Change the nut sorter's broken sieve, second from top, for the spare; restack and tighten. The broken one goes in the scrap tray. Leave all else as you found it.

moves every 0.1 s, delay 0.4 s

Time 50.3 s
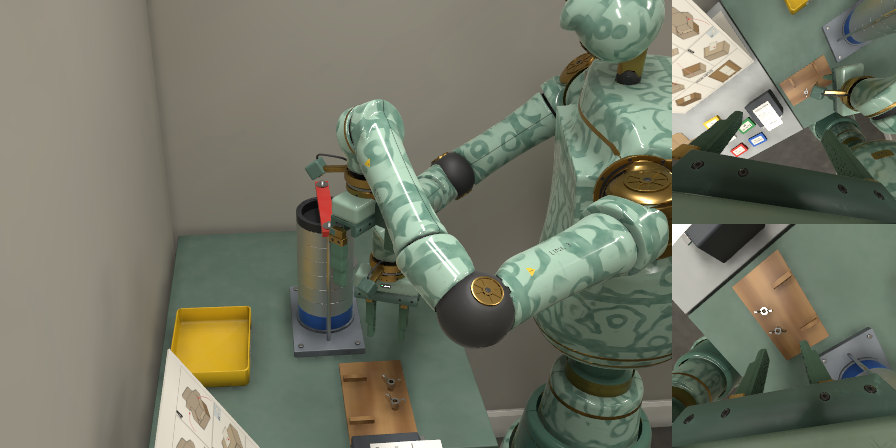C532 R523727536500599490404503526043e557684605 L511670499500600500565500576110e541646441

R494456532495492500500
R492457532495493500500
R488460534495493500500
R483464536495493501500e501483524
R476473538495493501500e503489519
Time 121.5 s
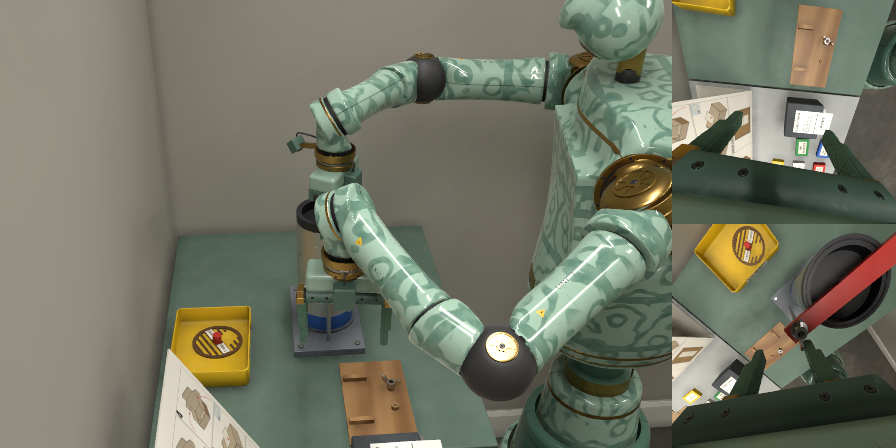C532 R499689553500600501536500593053e542640610 L503697488500600500600500496110e549663436

R505501524500483501500
R522500520501482501500e503510533
R533500511500482500500
R533500498500482499500
R527500486501483499500
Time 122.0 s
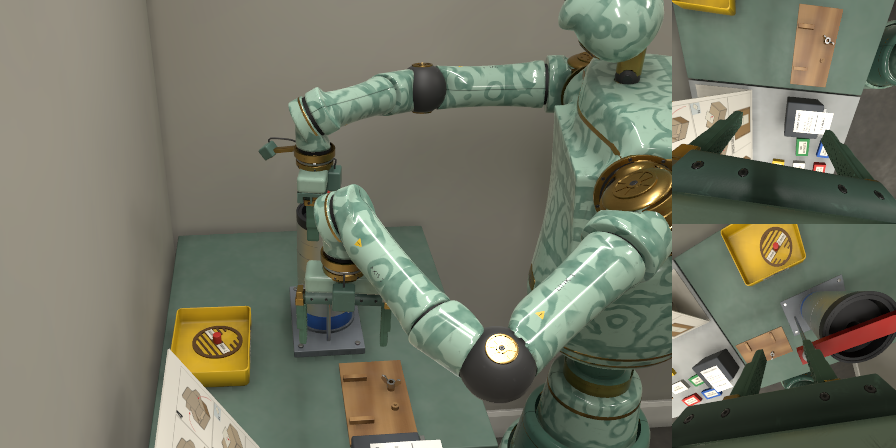C532 R492689556500600500507500600052e542642607 L503698488500600500600500496110e549663436

R511500478501483499500
R495500477500482499500
R482499485500482500500
R477499496500483500500
R482500511500483500500
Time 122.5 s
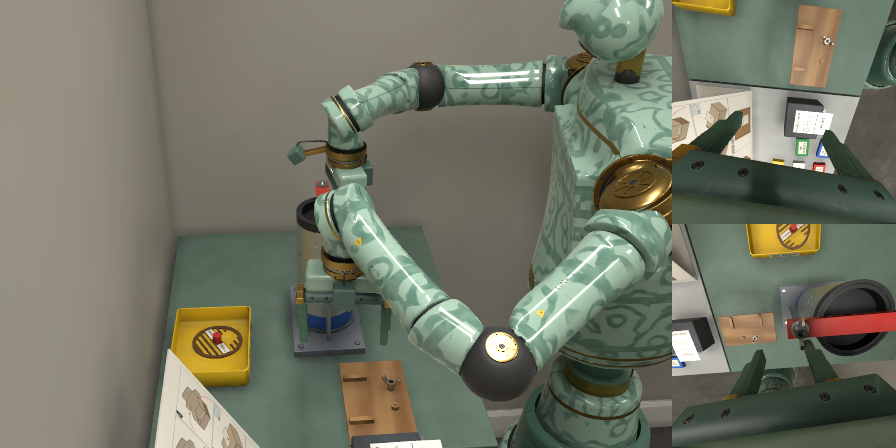C532 R505690556500600501472499596053e543646616 L503697488500600500600500496110e549663436

R493501523500482500500
R508501530500482501500
R521500528500483501500
R529500517500483500500e507511530
R529500503500482500500
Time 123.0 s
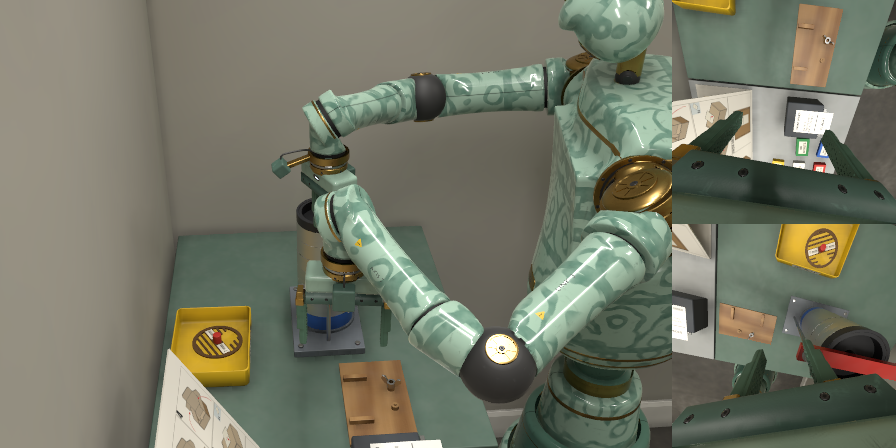C532 R498690556501600500442500582052e542648611 L503698488500600500600500496110e549663436

R520500487500482500500
R507500477501483499500
R493499477501483499500
R483499483500482500500
R479500500500482500500
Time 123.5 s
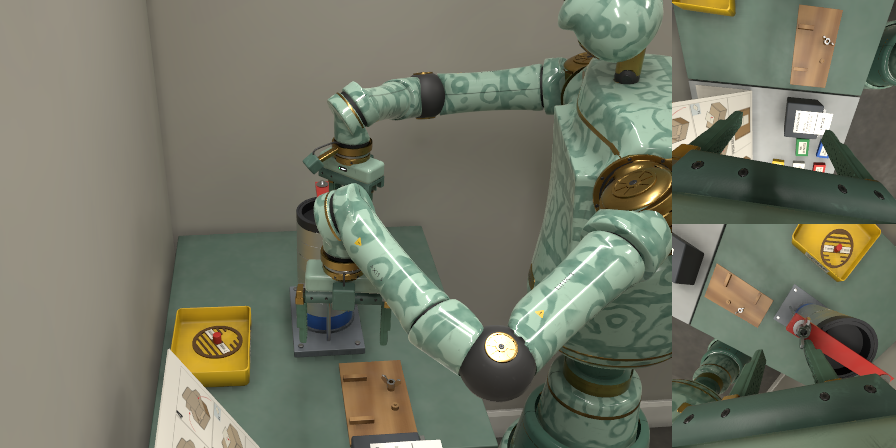C532 R509690561499600500419499559053e545652622 L503698489500600500600500496110e549663436

R483501516500483500500
R492500530500483501500
R503500536500482501500
R514500530500482500500
R523500517500483500500
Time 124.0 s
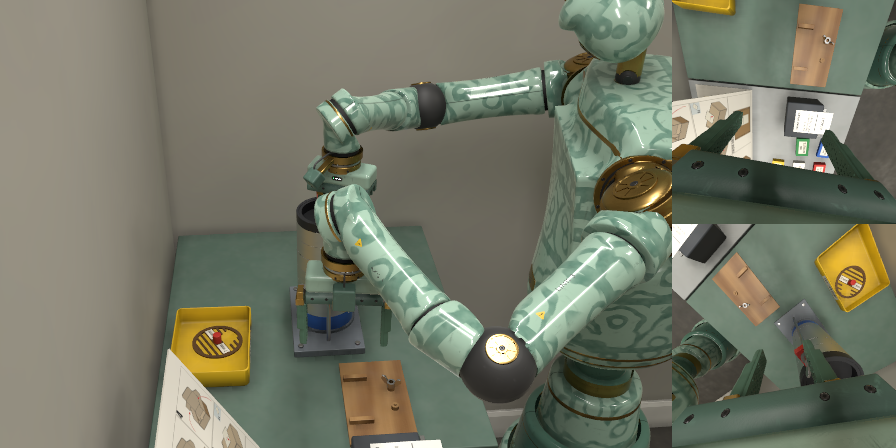C532 R502690557500600500405500530052e544654613 L503698488500600500600500496110e549663436

R523500498501483500500
R518500483501483499500
R506500476500482499500e495496483
R494500477500482499500e494494479
R482499488500482500500
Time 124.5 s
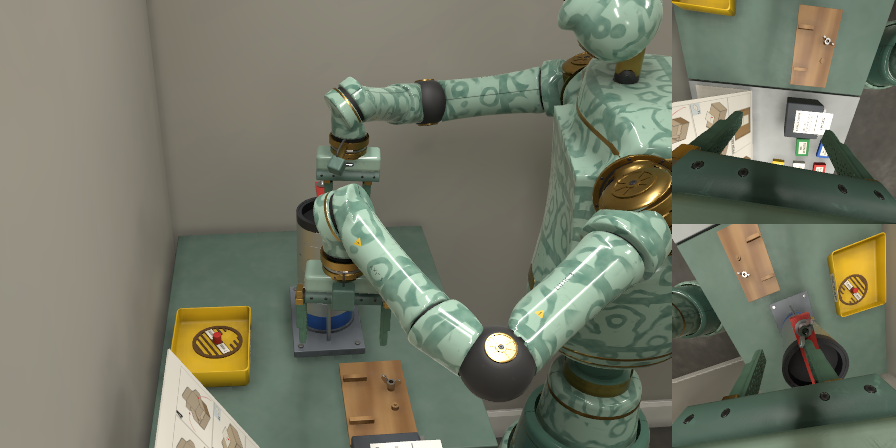C532 R508690568499600500400499498053e547657625 L503698488500600500600500496110e549663436

R476499504500483501500
R477500520500483501500e501501504
R484500531500483501500e503500517
R496500533500483501500e506502525
R510500526500482500500e507502527
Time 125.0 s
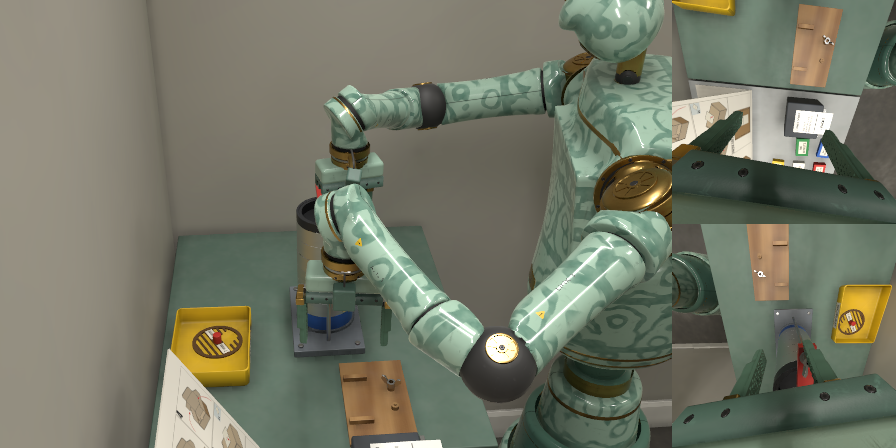C532 R505690560500600500405501469052e545656618 L503698488500600500600500496110e549663436

R520500510500482500500e505498521
R524500495500483500500
R517499483500483500500
R507500476501482499500
R491500480501482500500e494498478
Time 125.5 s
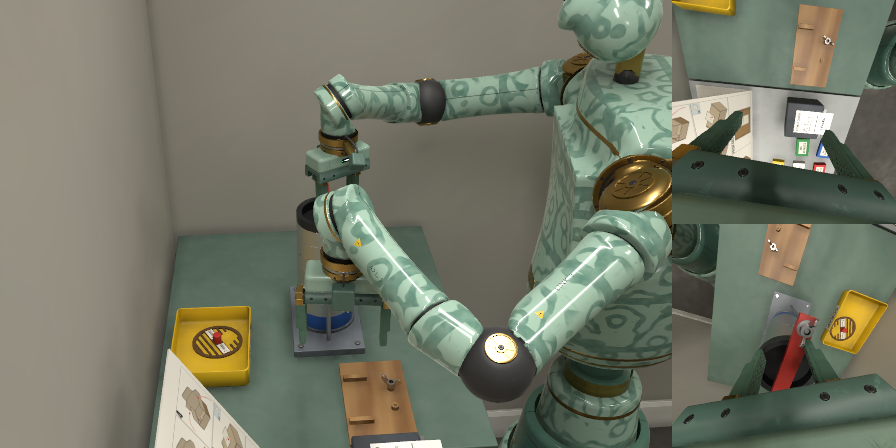C532 R503690573500600500420500440053e547657625 L503698488500600500600500496110e549663436

R479500487500483500500e495498478
R481499489499490500500
R490499488
R491499495
R488500504500500501500
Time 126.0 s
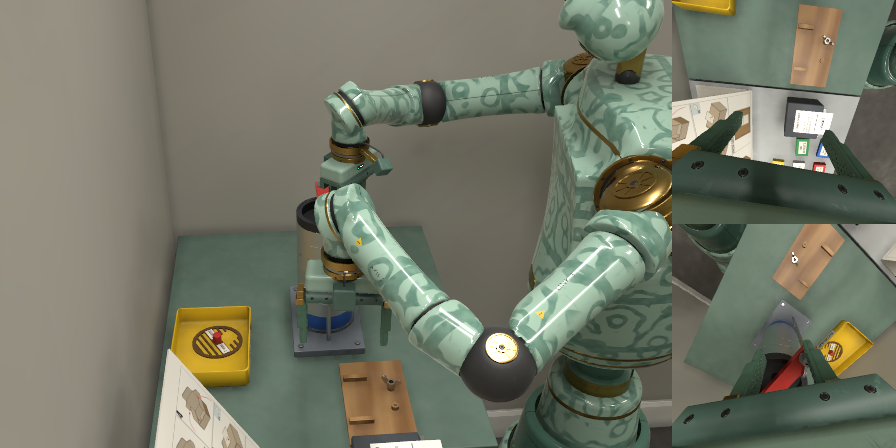C532 R504691565500600500446500416052e545656620 L503697488500600500600500496110e549663436

R491500506
hold
hold
hold
R501489500
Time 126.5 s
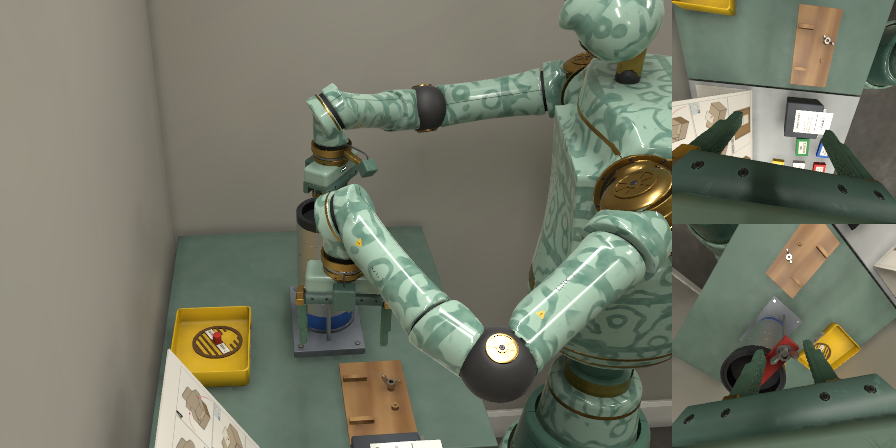C532 R498691563500600500448500414052e544656615 L503698488500600500600500496110e549663436

R502479499500501500500
R509476491500507500500
R517481482500514500500
R523494476500517500500
R525508474500518500497
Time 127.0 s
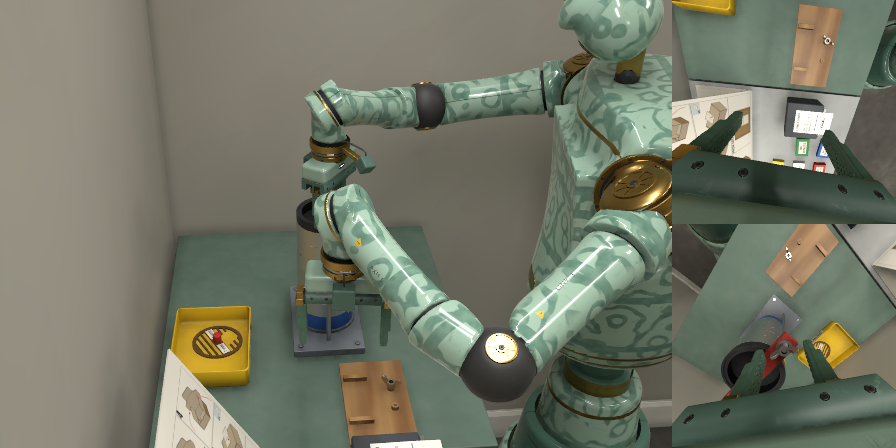C532 R498688563500600500448500414052e544655615 L503698488500600500600500496110e549663436

R523520476500519499500
R520526478499519499500e501516491
R517531481499518500500
R514534484500518500500
R513536487500519500500
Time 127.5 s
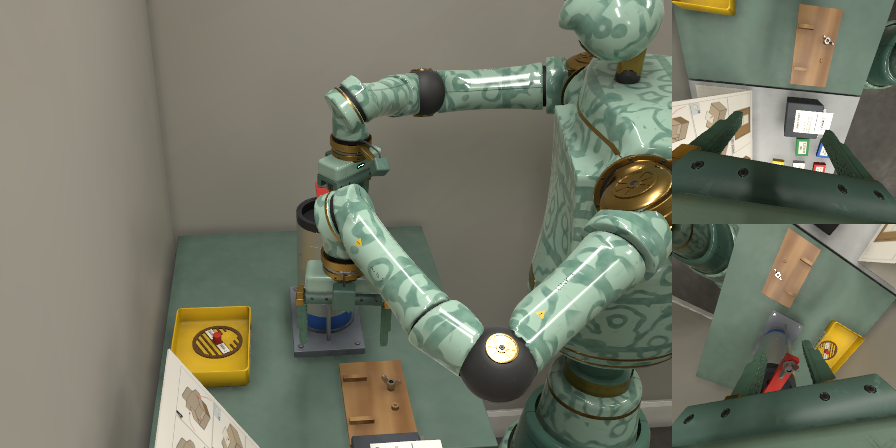C532 R509686552500600500425500434049e543648613 L503698488500600500600500496110e549663436

R512537488500519500500
R510538489499518500500
R509538490499518500500
R510538491500519500500e508525493
R509538491500519500500
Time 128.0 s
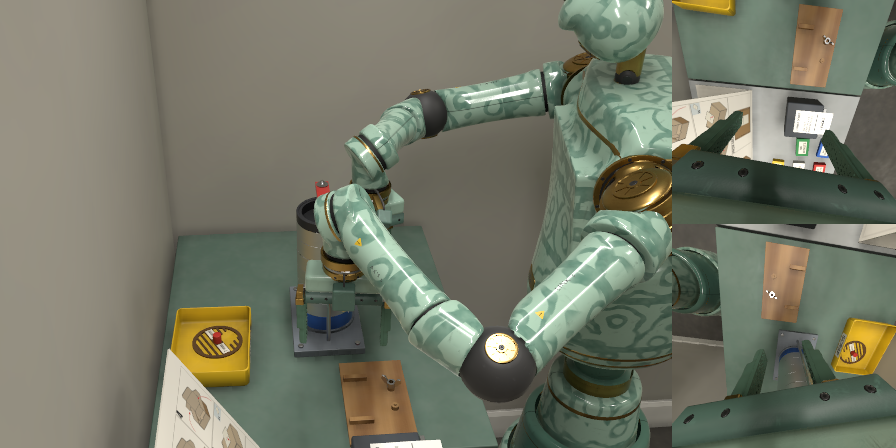C532 R516705543500600500407500463049e544658609 L503698488500600500600500496110e549663436

R509538491500518500500
R509538491500518501500
R509538491499519501500
R509537490499519500500
R510536489500518500500
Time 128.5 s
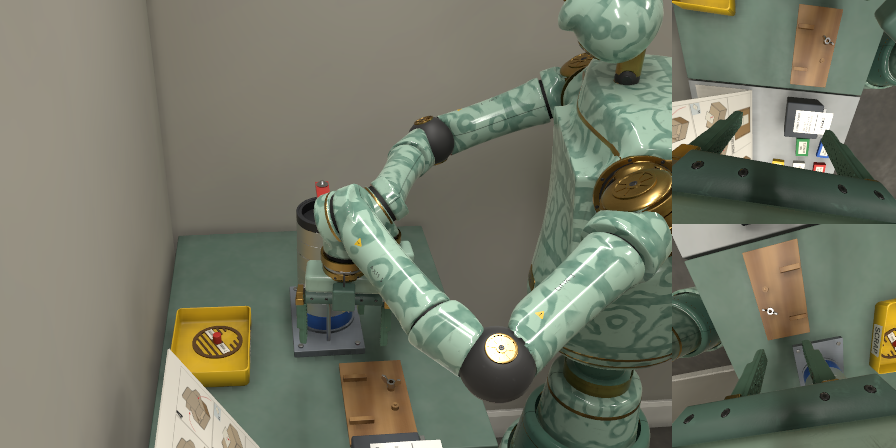C532 R520723538500600500400500494049e547668605 L503698488500600500600500496110e549663436

R510535489500517500500
R509528490499514501500
R507519493499510501500
R505509496500505500500
R502503499500502500500
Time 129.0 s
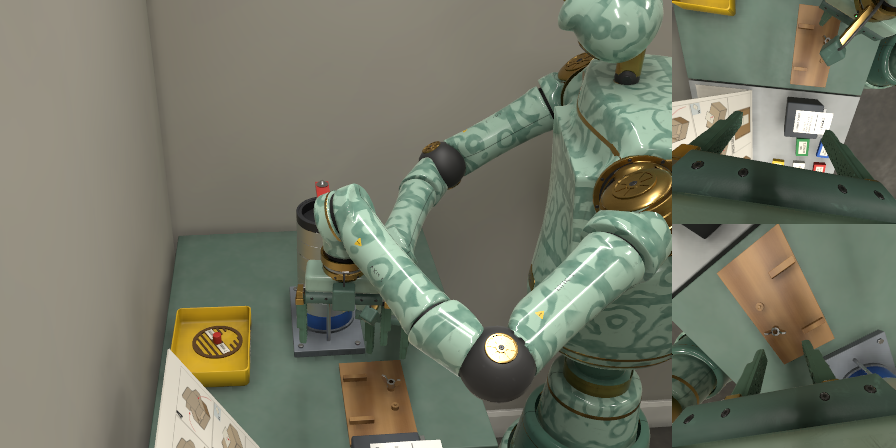C532 R526745532500600500405500530049e554681598 L503698488500600500600500496110e549663436

hold
hold
hold
hold
R499506500
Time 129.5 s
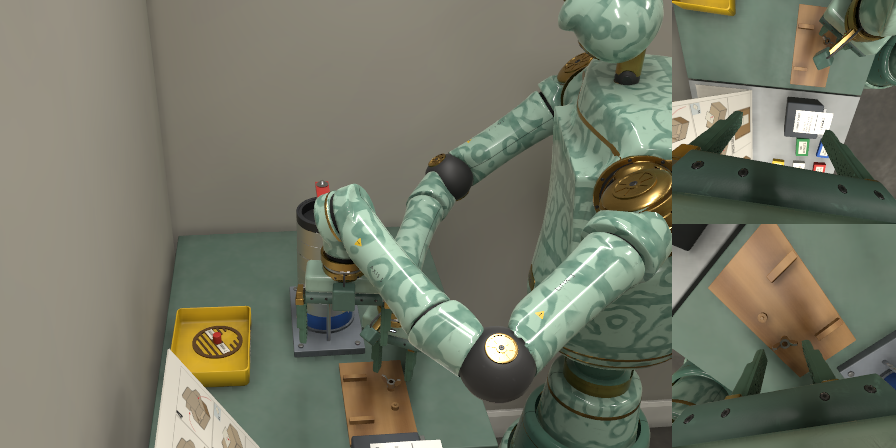C532 R528751530500600500408500540049e556683596 L503698488500600500600500496110e549663436

R499512500500499500500
R500515500
R499513500
R500508500
hold
hold
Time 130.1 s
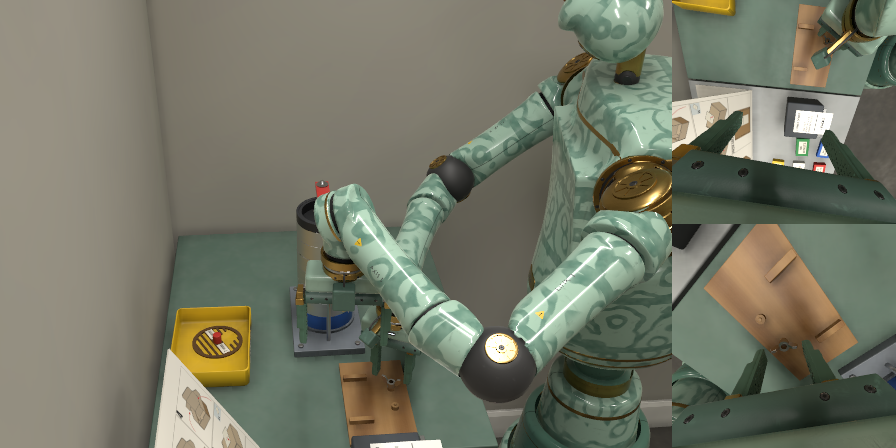C532 R527754530500600500408500539049e557685594 L503698488500600500600500496110e549663436

R500499500500500500460
R500499500500500500460
R500499500500500500461
hold
hold
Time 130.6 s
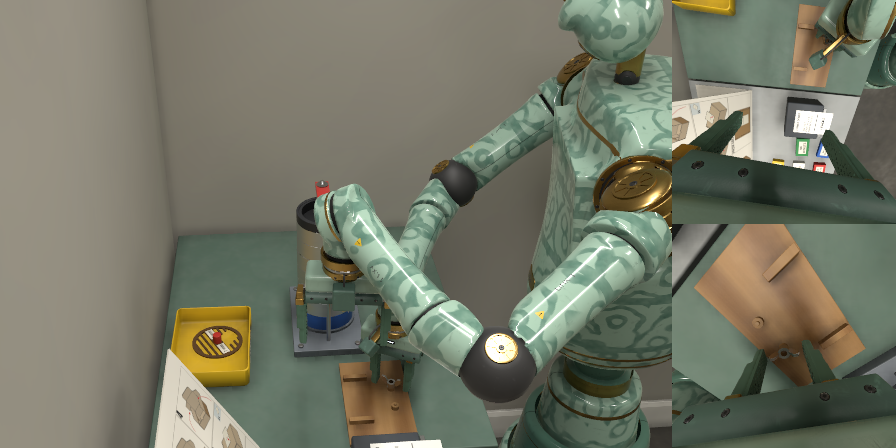C532 R527757530500600500408500539049e558685594 L503698488500600500600500496110e549663436

hold
R500488503500498500500
R499474507500495500500
R498463517500490500500
R497457526500486500500
R497454531500484500500
R497454533501483499500
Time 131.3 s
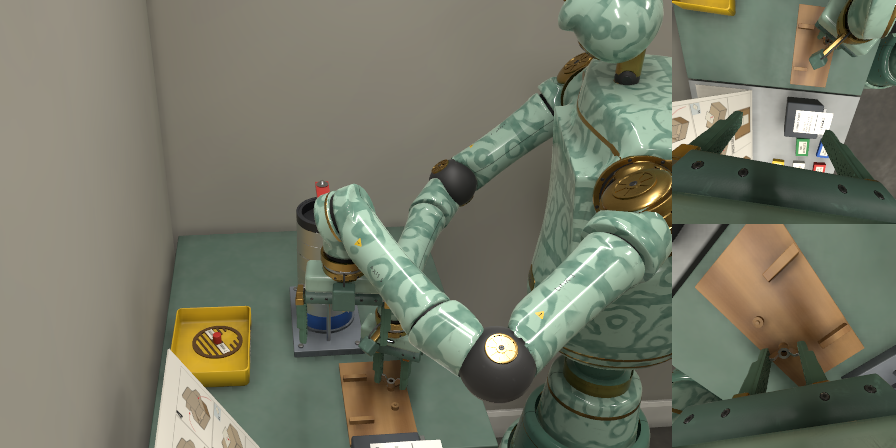C532 R527755531500600500407500538037e557685595 L503698488500600500600500496110e549663436

R497455533501483499500
R497455533501483499500
R497454533501483499500
R497454533501482499500
R496455534501482500500
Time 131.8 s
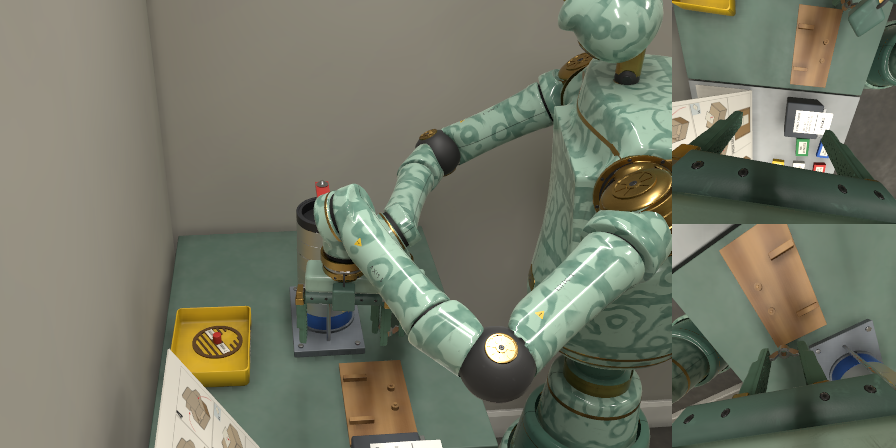C532 R525731545499600499401499511037e550673615 L503698488500600500600500496110e549663436

R494456535500483500500e502475529
R491457535500483499500e504477526
R487460536501483499500
R481464538501483500500
R476469540501483500500
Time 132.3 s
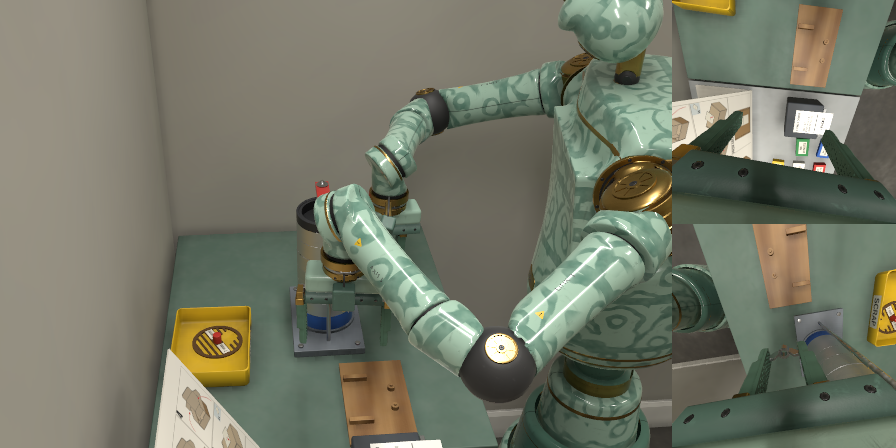C532 R523707563499600500402499479037e549659632 L503698488500600500600500496110e549663436

R471475540500483500500
R467482540500483500500
R464488539501483500500
R464491537501484500500e500504498
R471494530500487501500e498506495
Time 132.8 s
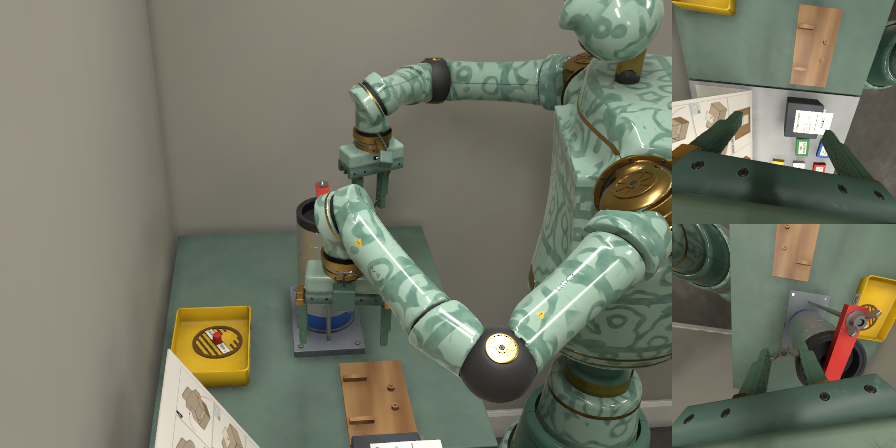C532 R514689583500600500413500450037e553649643 L503698488500600500600500496110e549663436

R479497522500491501500
R488499511501495501500
R496500503
hold
hold
